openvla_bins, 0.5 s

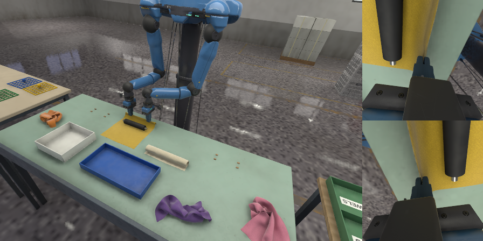R -391 -52 1362, -8 81 58, -43 50 -76, 2. L -241 -3 1308, -7 81 58, 43 -50 75, 2. Base. Camera 824, 8 -81 -58

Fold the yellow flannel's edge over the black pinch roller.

119 123 97 128 128 128 11 120 123 98 128 128 128 8 128 128 128
